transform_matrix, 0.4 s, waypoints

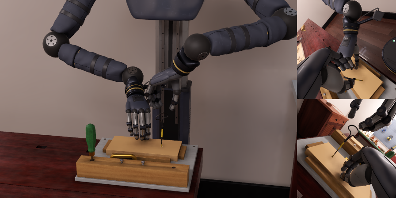R 432 -1 38, 36 14 -92, 87 32 39, 1, tips 15 39 125, 21 55 125, 4 55 125, -12 56 122, -27 58 110. L 451 68 155, -1 -1 -100, 35 94 -1, 29, tips 15 -25 124, 21 -69 125, 4 -69 125, -12 -70 122, -28 -72 109. Base. Camera 1688 273 652, -91 -19 -36, -20 98 -1
right matrix: -0.346 0.866 0.362 0.432 0.938 0.317 0.138 -0.001 0.004 0.387 -0.922 0.038; gripper: 0.001; thumb: 0.015 0.039 0.125; index: 0.021 0.055 0.125; middle: 0.004 0.055 0.125; ring: -0.012 0.056 0.122; little: -0.027 0.058 0.110
left matrix: -0.936 0.351 -0.007 0.451 0.351 0.936 -0.007 0.068 0.004 -0.009 -1.000 0.155; gripper: 0.029; thumb: 0.015 -0.025 0.124; index: 0.021 -0.069 0.125; middle: 0.004 -0.069 0.125; ring: -0.012 -0.070 0.122; little: -0.028 -0.072 0.109
base: 0.000 0.000 0.000

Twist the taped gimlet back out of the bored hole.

right matrix: -0.346 0.869 0.353 0.430 0.938 0.320 0.131 -0.003 0.001 0.377 -0.926 0.029; gripper: 0.020; thumb: 0.014 0.020 0.127; middle: 0.004 0.054 0.125; little: -0.028 0.058 0.110
left matrix: -0.293 0.956 -0.003 0.463 0.956 0.293 0.000 0.077 0.001 -0.003 -1.000 0.155; thumb: 0.015 -0.025 0.125; index: 0.021 -0.069 0.126; little: -0.027 -0.072 0.109
